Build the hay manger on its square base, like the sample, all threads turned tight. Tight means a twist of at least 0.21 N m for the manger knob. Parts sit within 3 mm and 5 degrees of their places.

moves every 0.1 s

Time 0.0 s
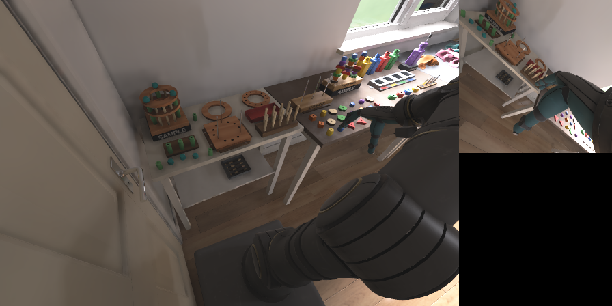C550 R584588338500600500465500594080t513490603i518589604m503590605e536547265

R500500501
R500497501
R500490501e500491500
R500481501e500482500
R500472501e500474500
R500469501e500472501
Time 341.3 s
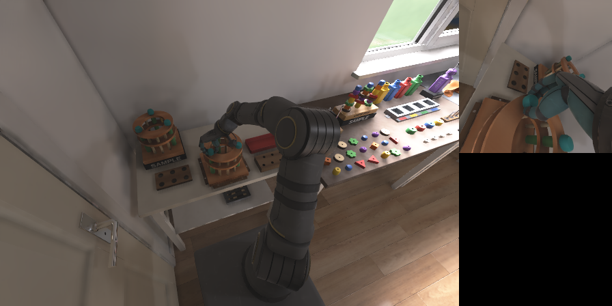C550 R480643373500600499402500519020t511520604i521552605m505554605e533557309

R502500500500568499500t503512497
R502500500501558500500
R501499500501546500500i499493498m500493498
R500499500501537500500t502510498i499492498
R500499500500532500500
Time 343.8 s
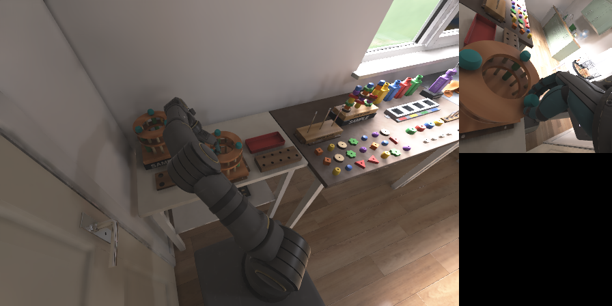C550 R480644373499600500595501469026t511519604i521556606m506558606e482579307

R499499499500457499500t501493500i500510499m500508499
R500499500500443499500t501495500i499511499m500508499
R501499500500434499500t501498501i499507500m500506500
R501499500500430500500t501500500i499502500m500501500
R500500500500428500500i500499500m500499500
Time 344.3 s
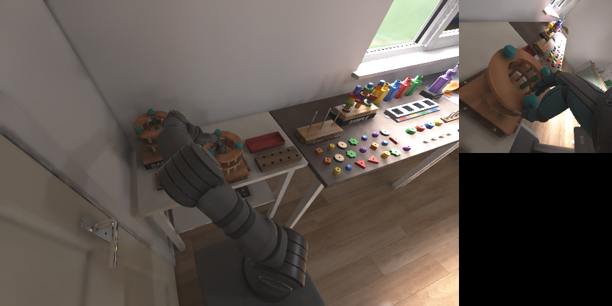C550 R480643373500600500594500533040t512514605i520566605m506566605e485565293

R500500499500428500500
R500501499500428500500
R499501499500428500500
R500501499500435501500
R500499500501447501500
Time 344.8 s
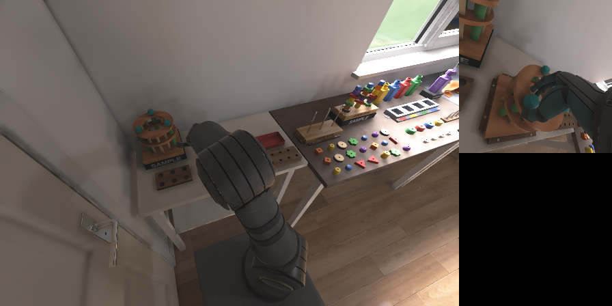C550 R480644373500600499513501599038t513514604i520565605m506565605e504552287

R500498501501458501500
R500498502501465501500
R501499502501468500500e531498513
R502499502501468500500
R501499501500467500500e529502515
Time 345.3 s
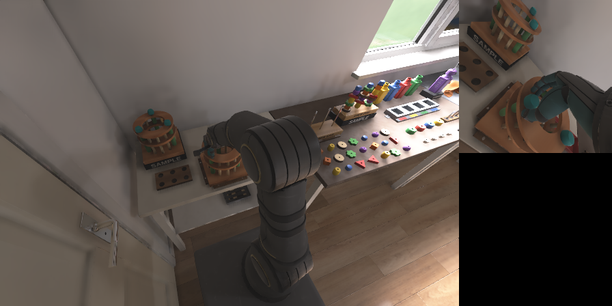C550 R480644372501600500460501592038t513514604i520565605m506565605e518550292

R501498501500466500500
R499498501500465501500
R499498501500457501500
R499499502500445501500
R500499502500435501500
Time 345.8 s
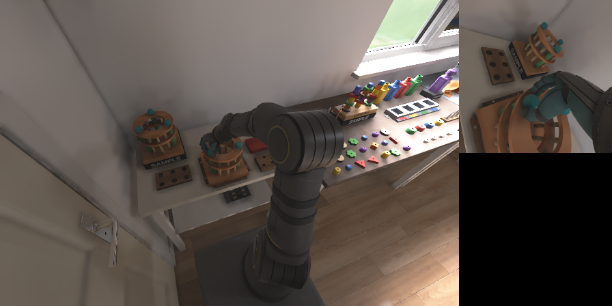C550 R480643373501600499418501557038t513514604i520565605m506565605e529552301

R501499502500430502500
R502499501500428501500
R502500500500428501500
R502501500500428500500
R502501500500428500500
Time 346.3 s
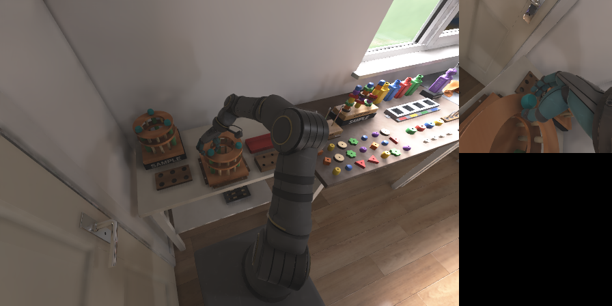C550 R480643373500600501408500461038t513514604i520565605m506565605e534567320

R502501500500433500500
R501500500500441499500
R501500500499457499500
hold
hold
